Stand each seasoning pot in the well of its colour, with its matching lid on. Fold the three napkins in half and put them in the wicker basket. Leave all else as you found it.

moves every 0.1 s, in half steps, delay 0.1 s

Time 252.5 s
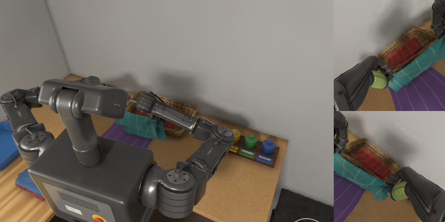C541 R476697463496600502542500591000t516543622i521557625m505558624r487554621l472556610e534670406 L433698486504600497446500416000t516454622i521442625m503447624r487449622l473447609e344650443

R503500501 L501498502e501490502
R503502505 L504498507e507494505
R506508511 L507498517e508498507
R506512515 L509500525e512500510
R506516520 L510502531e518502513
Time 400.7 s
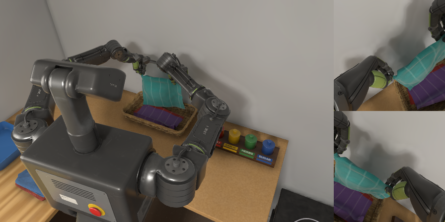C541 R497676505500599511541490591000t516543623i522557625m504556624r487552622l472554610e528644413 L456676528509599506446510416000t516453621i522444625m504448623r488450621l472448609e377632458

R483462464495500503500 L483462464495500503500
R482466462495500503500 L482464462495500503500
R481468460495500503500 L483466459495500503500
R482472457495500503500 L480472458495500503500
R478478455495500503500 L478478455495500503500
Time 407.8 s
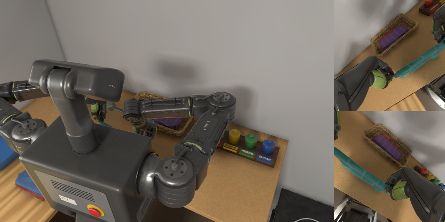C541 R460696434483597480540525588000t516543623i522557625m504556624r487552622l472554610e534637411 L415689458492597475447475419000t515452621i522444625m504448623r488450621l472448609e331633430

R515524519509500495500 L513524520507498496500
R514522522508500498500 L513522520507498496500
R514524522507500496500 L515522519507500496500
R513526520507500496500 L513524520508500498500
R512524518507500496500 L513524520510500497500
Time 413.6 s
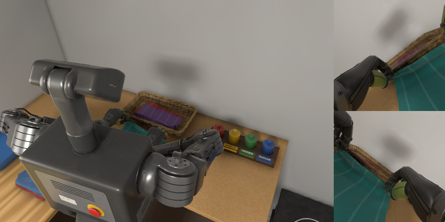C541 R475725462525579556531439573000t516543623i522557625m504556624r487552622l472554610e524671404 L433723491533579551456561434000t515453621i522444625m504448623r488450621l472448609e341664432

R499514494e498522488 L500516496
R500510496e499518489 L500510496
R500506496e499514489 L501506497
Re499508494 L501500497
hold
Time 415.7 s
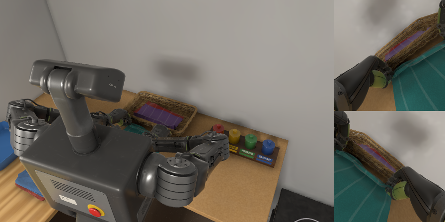C541 R477731467512594533539465585000t516543623i521557625m504556624r487552622l472554610e530672401 L435731493521594527449534421000t515452621i522444625m504448623r488450621l472448609e347659440

hold
L500498496
R500500496t501511496i499492497m500498499r500502500l500502500 Lt502494497i498508497m500499500r500497500l500497500
R499498494t500499500i500499499m500503501r500507500l500506500 L499496494t500506501i499500499m500494501r500492501l500494500
R498496492t500490502i500505500m500506501r500511500l500507500 L497496495t500514503i499495500m500491502r500489500l500490500
R498496492t500485502i500508500m500509501r500508499l500510500 L497496495t501520504i500491500m500490502l500488500e499492503
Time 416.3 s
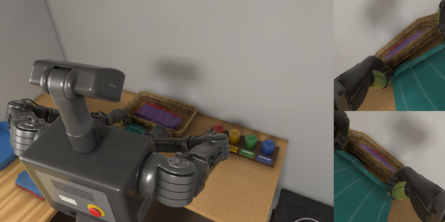C541 R477731466512594533539465585000t515542623i521557625m504557625r487556622l472557610e530672401 L434731493521594527449534421000t514455621i521443625m504445624r488445622l472444609e346658439

R499496494t500487501i500507500m500506500r500506500 L499496494t501516503r500493500l500492500
R498494496t500490500i500507500m500507500r500507500l501508500 L502494495t500511501i500492500m500492500r500492500l501492500
R498494496t500496500m500504500l500506500 L502492495t500504500i500496500l500495500
hold
R501496497
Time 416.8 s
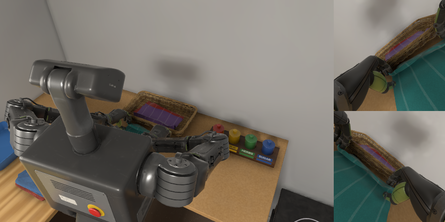C541 R476730465512594533539465585025t515526624i521567625m504567625r487567622l473569610e530672401 L434730492521594527449534421025t515474625i521433625m504434625r488433621l472431609e346657439

Lm500498501
Lm500500501
hold
R501496497498500501500 L501496497498500501500m500501500
R501492497496502502500t500499500m500501500r500501500 L500492496496500502500t500501500i500499500m500500499r500499500l500499500
R503486496493502504500 L500486496495500503500
R503480496491500505500t500498500i500501500m500501500r500501500l500501500 L500480496491500505500t500502500i500498500m500498500r500499500l500498500
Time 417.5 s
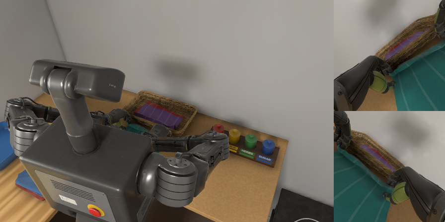C541 R476730465511594531539467586026t515526624i521568625m504568625r487568622l472570610e530672401 L434729492521594526449533421026t515474625i521433625m504433625r488432621l472430609e346656440

R501476497489500506500m500501500r500501500 L499476494488500507500i500499500r500499500
R499474494486500508500t500497500i500503500m500503500r500503500l500503500 L499474489487500509500t500503500i500497500m500497500r500497500l500497500
R497476490486500508500 L497478486487500509500
R495480487486500508500t500496500i500505500m500504500r500504500l500505500 L498482483486500508500t500504500i500496500m500496500r500495500l500495500
R492486486484500508500m500503500r500503500e503486505 L497486481484500508500i500497500r500497500
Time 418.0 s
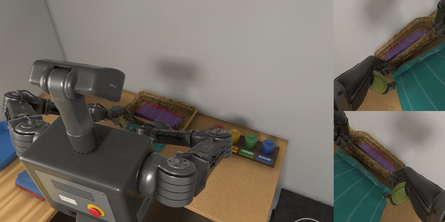C541 R476724464505598520541479589032t515523624i521570625m504571625r487571622l472572610e533668402 L433724489514598516447521418032t515477625i521430625m504430625r488429621l472427609e346649442

R492490484484500508500t500495500i500505500m500504500r500504500l500505500e501488506 L496488480484500508500t500504500i500496500m500495500r500496500l500496500
R489492483486500508500 L498490479486500508500t500503500i500497500
R492494484489500506500m500503500r500503500 L498494479488500507500t500503500i500497500r500497500l501498500
R493494488493500504500 L499494485493500504500
R498496492495500503500 L500496491496500502500r500499500
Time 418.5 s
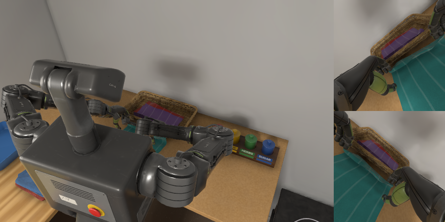C541 R473722460499600508542493590042t515518624i521576625m504575625r487576622l472578610e533666403 L431722485508600503446507416041t515481625i521425625m504424625r487424622l472423609e346644444

hold
L501498497498500501500
hold
R501498497
hold
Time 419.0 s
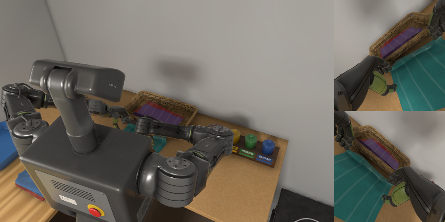C541 R472722459497600505542497591043t515518624i521576625m504577625r487577622l472578610e533666403 L431722483506600500446503416043t515482625i521424625m504424625r487423622l473422609e347643444

R501500497 L501498497
R500504496 L503502496
R502508495 L502508495
R503512494499500503500 L503512494
R504516491 L503514494e507502505
R504518491 L504518491
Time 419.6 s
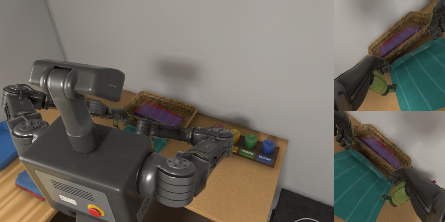C541 R472724458496600504542498591043t515518624i521576625m504577625r487577622l472578610e534667402 L431724482506600500446503416043t515482625i521424625m504424625r487423622l473422609e347644444

R502520492 L504518491499500503500
R502520492 L504518491
R503518494 L506518494
R506516499498500501500 L507516501
R510512506 L508512507
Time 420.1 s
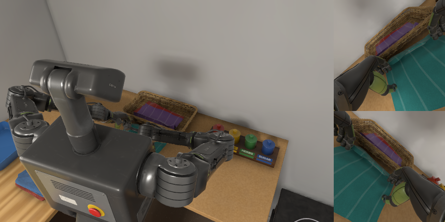C541 R473729457496600504542498591043t515518624i521576625m504577625r487577622l472578610e534670400 L432729481505600499446502416044t515482625i521424625m504424625r487423622l473422609e349646445

R509508509 L509508509
R508504507 L506504506
L504500503
R502498499
hold
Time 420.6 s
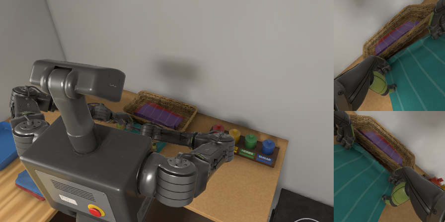C541 R475732459496600503542499591043t515518624i521576625m504577625r487577622l472578610e534671399 L434732483505600499446502416044t515482625i521424625m504424625r487423622l473422609e352648446

hold
R502500499 L501500497
R502502499 L501502497
R501504497 L502502499
R501504497 L502502499
R501502497 L501502497
R501504497 L501504497
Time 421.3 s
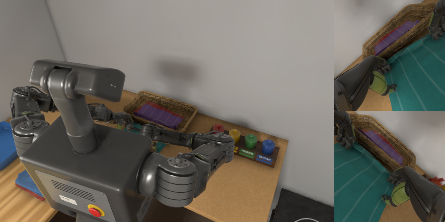C541 R475733459496600504542499591043t515518624i521576625m504577625r487577622l472578610e534671399 L434733483505600499446502416044t515483625i521424625m504424625r487423622l473422609e352648447

Rt500504500i500499500m500499500r500494500l500495500 Lt500496500i500502500r500506500l500506500
Rt501508499i500497500m500498500 L500504496t501491499i500504500m500502500
Rt501512498i500494499m500497499 Lt501486497i500507499m500503499
Rm500497499r500498500l501498500 Lt502486497m500504499r500503500
Rt501515497i500494499m500495499r500498500l501498500 Lt502483497i500507499m500504499r500502500l500502500
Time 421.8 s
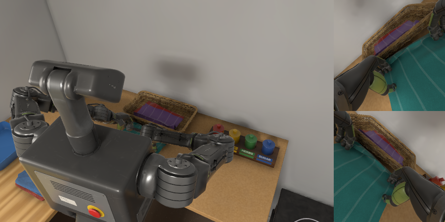C541 R474733458496600503542499591037t515522624i521573625m504575625r487571622l472574610e534672399 L434733483505600499446502416039t514480624i521427625m504425625r487429621l473427609e352648447

Rt501510498i500496500r500498500l500497500 Lt501491499m500504500r500503500l500502500
R500502496t500504499r500497500 Lt500498501i500502500r500503500l500503500
Rt500498501r500497500l500497500 L497500495t499503501m500502501r500504500l500504500
Rt499495502i500500501m500498501r500497500l500497500 L497502495t499504502m500502501l500504500
Rt499495502i500501501 Lt499504501r500503500
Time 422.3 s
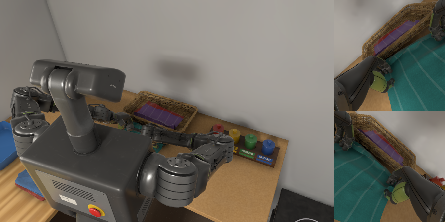C541 R475734459496600504542498591020t516534621i521567624m504572624r487569622l472571610e534672399 L434733484505600499446502416020t516466622i521434624m504429624r487432621l473430609e352649447

R500504496r500498500 Lt500504501i500499501
Rt500497501m500497500r500498500l500498500 L499504494498500501500r500502500l500502500
Rt500497501m500498500r500499500l500499500 Lt500504501r500501500l500501500
Rt500495501i500502500m500499500r500502500l500502500 Lt500505501i500498500m500501500r500497500l500497500
Rt500492501i500503500m500500501r500506500l500506500 Lt500508501i500497500m499500500r500493500l500493500
R501504493r500506500 Li500497500r500493500l500493500
Rt500491501 Lt500509501r500495500
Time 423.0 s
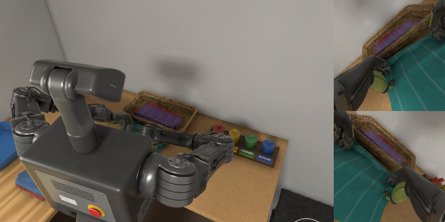C541 R475733459496600504542498591024t515530623i521569625m504571625r487567622l472569610e533672399 L434733483505600500446503416025t515470623i521431625m504429625r487433621l473431610e352649447

Rt499491501r500502500 Lt500510501m500499500
Rt499494501i500499500m500498500r500499500l500499499 L497504495t500509502i500501500m501501501r500501500l500501500
Rt500497501m500499500r500495500l500496499 Lt500509502
Rt500504500i500497500m500498500r500494500l500495500 Lt500502501i500502500m500500501r500506500l500505500
R499504494t500509499i500495499m500497499 Lt500495499i500504499m500501499l500505500
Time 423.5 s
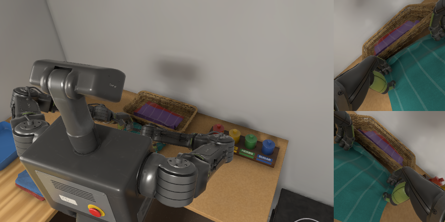C541 R475733459496600504542498591030t515525624i521570625m504571625r487569622l472570609e534672399 L434733484505600499446502416028t516473624i521430625m504430625r488430621l473428610e352649447

Rt501515496i500492498m500495498 Lt501488497i500507498m500503498
Rt502519494i500490497m500494498r500498500l501498500 Lt501485496i499509498m500505499r500502500l500502500
Rt502518494i500492498m500494499r500498500l500498500 L498502496t501483495i499508498m500505499
R501500497t501510497i500495499r500498500l500497500 Lt501488496i500507498m500505499r500502500l500502500
Rt500502500r500498500 L499502494t500494498i500504499m500505499r500503500l500503500
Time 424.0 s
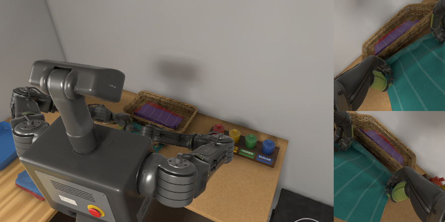C541 R474734459496600504542498591002t517545619i521559623m504565623r487564622l472566609e533672399 L434733483505600499446502416005t516457619i520440623m504433624r487435622l472433610e352649446

R501502493t499498501i500499500r500497500l500497500 Lt498518506i501493503m500501502r500498500l500499500
R501498497t499495503i500500501m500498501r500497500l500497500 L501496497500500500500
hold
Rt500498502r500498500 L501500497
Rt500501500i500498500m500497500r500498500l500498500 Lt500505501
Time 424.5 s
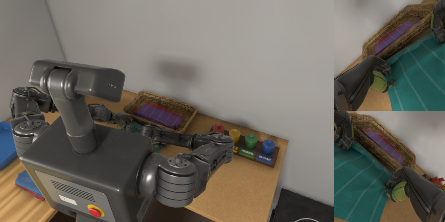C541 R474733459496600504542498591006t516541622i521559624m504563625r487560622l472562609e533672399 L434733483505600499446502416019t515469624i521434625m504435625r487433622l472432610e352649446

Rr500497500l500498500 Lt500506501
Rm500497500l500497500 Lt500506501m499498501
Rt500498501i500500501 Lt500507501
Lt500507501
Rt500503499i500498499m500497499r500499500 Lt500507501
Rt500504499i500497499m500496499r500498500l501499500 Lt501507501m500497501
Rt500502500i500499500m500497500
R500502496
Rt500499501l500499500
R500502496r500499500l500498500
Rt500505499i500497499m500496500 Lt500507501m501497501
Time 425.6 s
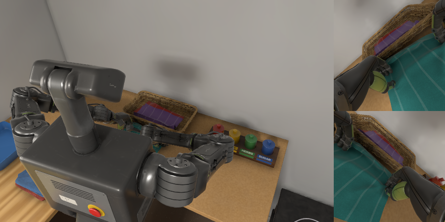C541 R475733459496600504542498591002t516542622i521557625m504560625r487555622l473558609e533672399 L434733483505600499446502416023t515472624i521434626m504434626r487433622l472432610e352649446

Rt501509497i500495498m500495499r500499500
Rt501515494i499491497m500493498r500499500
Rt501516493r500499500l500499500 Lt500505501m500498500
R500502496i499491497r500499500
Rt502516493i500490497m501493498r500499500
Ri500490496m501492498l500499500
Rr500499500 Lm500501500
Lt500504501m500502500
hold
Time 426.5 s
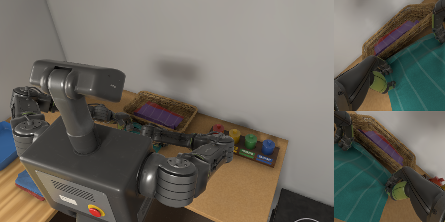C541 R475733459496600504542498591000t516543623i521556625m504559625r487553622l473555609e533672399 L434733483505600499446502416025t515473624i521434626m504433626r487433622l472432610e352649446

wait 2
R500500496 L500498496t500501501i500501500r500504500l500503500
R500496496 L500492496t500499500i500502500m500501500r500507500l500506500
R500492496 L500486496i500501500r500505500l500504500
R501488497i499490496r500499500 L501482497t500501500i500497500m500497500r500496500l500496500
R501484497t501517493l500499500 L501482497t500504500i500494500m500495500r500491500l500491500
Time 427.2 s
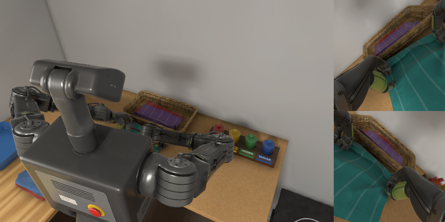C541 R474732458496600503542499591000t516543623i521556625m504558625r487553622l473555609e534672399 L434731483505600499446502416022t515472625i521436626m504435626r487439622l472437610e351648446

R501484497 L501486497r500491500
R502484499 L500490496t500507500i500493500m500494500r500491500l500491500
R502484499i500489496m500493497 Lt500504500i500496500m500496500r500495500l500495500
R501486497 L498496496t500507500i500493500m500493500r500493500l500493500
R501488497 Lt500503500i500497500m500497500r500497500l500497499
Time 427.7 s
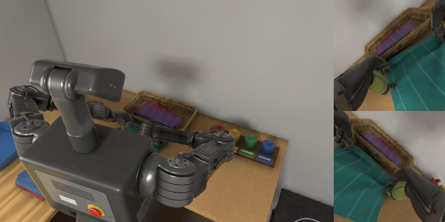C541 R474729459496600504542499591000t516543623i520556625m504558625r487552622l472554609e534670400 L434729482505600499446502416037t515479625i521427626m504427626r487427622l472425610e351647446

L500498496t500505500i500496500m500496500r500496500l500496499
R501494497
Lr500498500
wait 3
L502500499
L502504499
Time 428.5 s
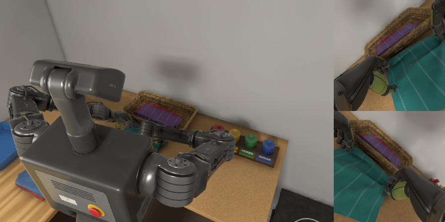C541 R474727458496600504542499591000t516543623i521556625m503557625r487552622l472554609e535670400 L433729482505600499446502416048t515485625i521422626m504422626r487421622l472420609e350647446

L504508498498500501500
L504510500
L502508499
L501504497
hold
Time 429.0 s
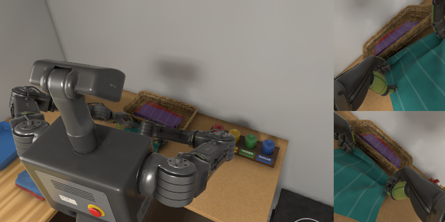C541 R474728458496600504542499591000t516543623i521556625m503557625r487552622l472554609e535670400 L434732483505600498446501416048t515485625i521422626m504422626r487421622l472420609e352648446

hold
hold
L501500497
L501502497
L502504499
L502504499
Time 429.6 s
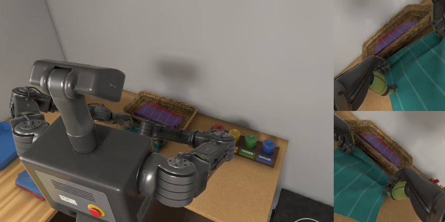C541 R474728458496600504542499591000t516543623i521556625m503557625r487552622l472554609e534670400 L434733482505600498446501416048t515485625i521422626m504422626r487421622l472420609e352648446

L501506497
Lm500499500
hold
Lt501499500
L501504497t501498499
Lm499498500
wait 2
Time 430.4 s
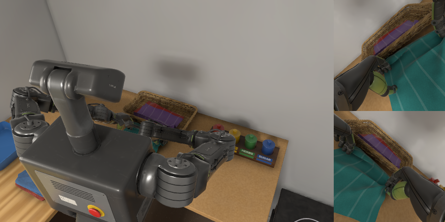C541 R474728458496600504542499591000t516543623i521556625m503557625r487552622l472554609e534670400 L434733483505600498446501416048t515486624i521422626m504422625r487421622l472420609e352649446

L499502498498500501500
hold
L499504498496500502500m500498501
Lt500500501
Lt500497501i500502500m500499501r500506500l500506500
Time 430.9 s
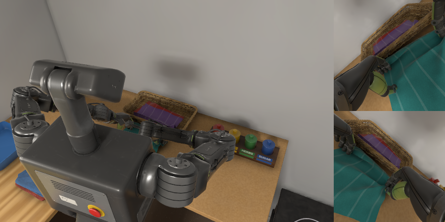C541 R474727458496600504542499591000t516543623i521556625m503557625r487552622l472554609e534670400 L434733483504600497446500416046t515484624i521423626m504423624r487421622l472420609e352648447

Lt500491499i499505499m500501500
Lt500497500i500503500m500503501r500502500l501502500
L498506496t500491499i500504500m500502501r500503500l501502500
Lt501486497i500507499m500505500r500503500l500503500
Lt501485497i500509499m500505500r500505500
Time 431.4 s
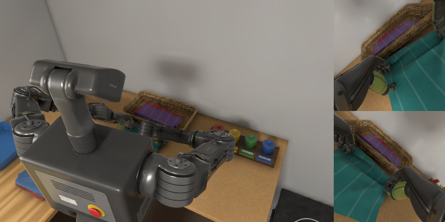C541 R474728458496600504542499591000t516543623i521556625m503557625r487552622l472554609e534670400 L434733483504600497445500416037t515478624i521427625m504424625r487427622l473425609e353648447

Lm500506500r500504500l500504500
Lt500498500r500504500l500504500
Lt500502501r500504500l500504500
L495508491t499504502i500499500l500504500
Lm500506500r500503500
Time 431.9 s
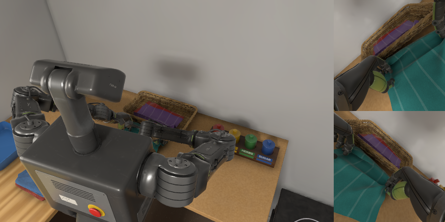C541 R474728458496600504542499591000t516543623i521556625m503557625r487552622l472554609e534670400 L434733483504600497445500416021t516466622i521435624m504425625r487433622l472431609e353648447

hold
Lt500496499i500503500m500507500
L495508491t501490497i500506499m500509499l500501500
Lt501485495i499508498m500510498r500501500
Lt501487496i499507498m500511498r500502500l500502500
L497506490t501491497i500506499l500502500
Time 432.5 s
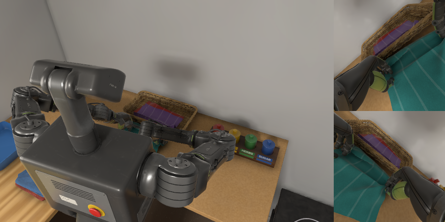C541 R474728458496600504542499591000t516543623i521556625m503557625r487552622l472554609e534670400 L434733483505600498445500416011t516461621i521439623m504429625r487436622l472434609e352649447

L497506490m500507499r500502500l500503500
Lm500506499r500503500l500503500
Lt500500501m500505500r500503500l500503500
Lt499503502i499500500r500503500
Lt499506503i500499501m500503501l500502500
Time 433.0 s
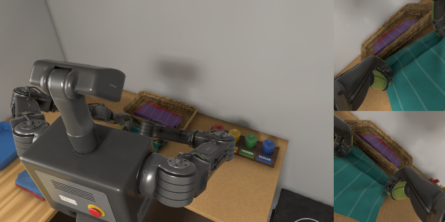C541 R474728458496600504542499591000t516543623i521556625m503557625r487552622l472554609e534670400 L434733483504600497445500416000t517455619i521443623m504435624r487439622l472437609e352649447

Lt499507502i500498501r500502500l500502500
Lt499507502i500498501
Lt500505502i500498501
Lt500504502i500498501r500501500
Lt500503501m500502500
